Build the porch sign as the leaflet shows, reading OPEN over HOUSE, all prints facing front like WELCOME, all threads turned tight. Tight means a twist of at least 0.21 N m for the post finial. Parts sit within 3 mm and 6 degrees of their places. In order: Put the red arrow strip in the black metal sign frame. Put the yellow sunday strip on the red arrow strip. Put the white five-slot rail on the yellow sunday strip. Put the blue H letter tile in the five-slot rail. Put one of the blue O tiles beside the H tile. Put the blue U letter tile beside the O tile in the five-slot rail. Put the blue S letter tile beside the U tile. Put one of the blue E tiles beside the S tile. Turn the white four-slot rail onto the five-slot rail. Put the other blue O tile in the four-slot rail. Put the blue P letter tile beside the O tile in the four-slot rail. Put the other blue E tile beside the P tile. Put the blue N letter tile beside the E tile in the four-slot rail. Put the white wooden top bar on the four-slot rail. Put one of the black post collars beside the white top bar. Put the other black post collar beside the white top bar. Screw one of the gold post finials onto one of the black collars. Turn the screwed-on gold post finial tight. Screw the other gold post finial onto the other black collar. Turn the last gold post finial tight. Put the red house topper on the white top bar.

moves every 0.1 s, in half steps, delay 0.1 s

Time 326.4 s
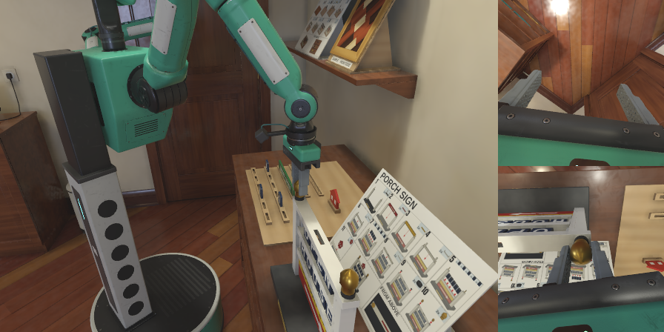C527 R522606426500600500473500596029e467477438 L401573672500600499433500574110e309532672

R500498500500498500510
R500498500500498500509
R497498500500496500500
R497500500500474500500
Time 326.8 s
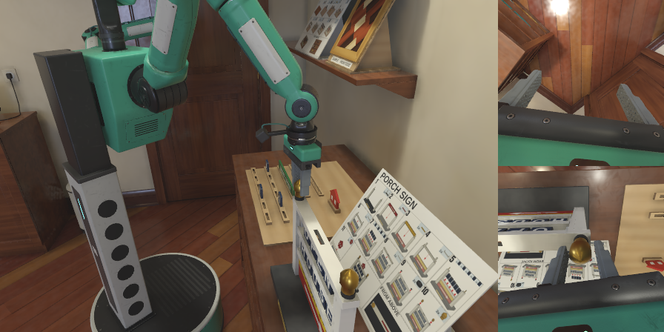C527 R522606426500600500472501596038e468477438 L401573673500600499433500574110e309532671

R497500497500444500500
R497498497500416500500e469520454
R499498499500400500500
R499498499500392500500
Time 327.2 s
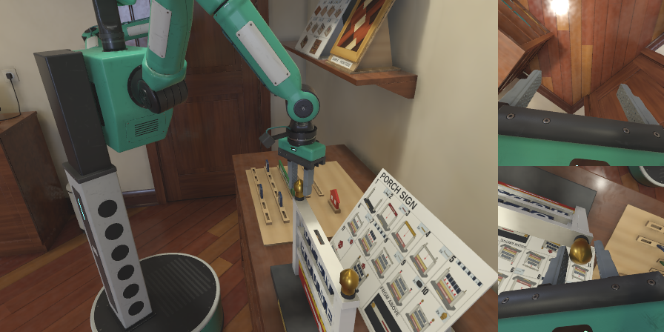C527 R522606426500600500433501574038e464479433 L401573672500600499433501574110e309532671

R499498499500392500500
R497500500500392500500e465538444
R497500500500390500500
R499500499500390500500
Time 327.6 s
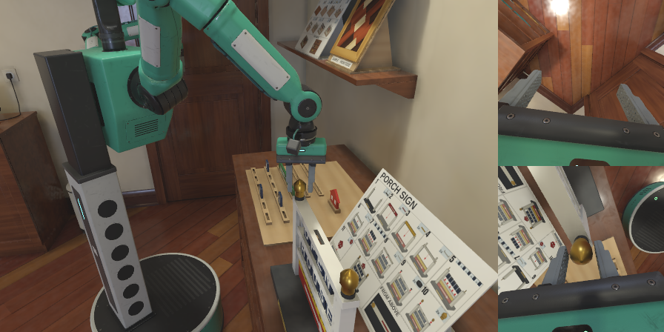C527 R522606426500600500400500504038e456486421 L401573673500600499433501574110e309532671

R499498499500392500500
R499498499500392500500
R497498500500392500500e475544460
R499500499500390500500
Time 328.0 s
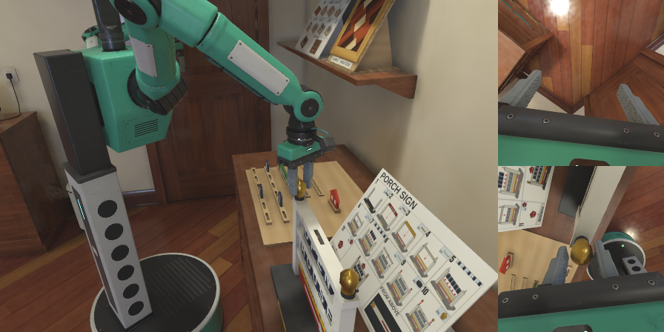C527 R522606425500600499428500431038e450494412 L401573672500600499433501574110e309532671

R499498499500390500500
R499498499500392500500
R497500500500392500500
R497500500500390500500e485540475
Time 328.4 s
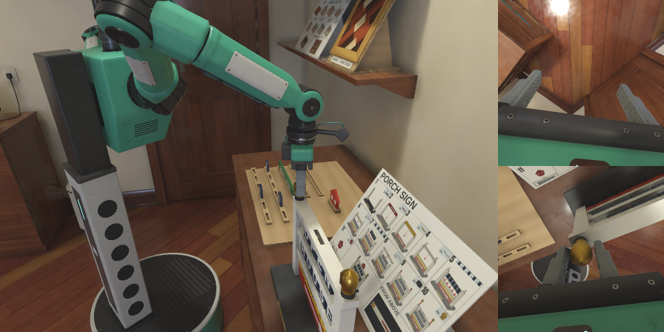C527 R522606425500600499499499400038e446503405 L401573672500600499433501574110e309532671

R497498500500390500500
R499498499501392501500
R499498499501392501500
R499500501501390499500
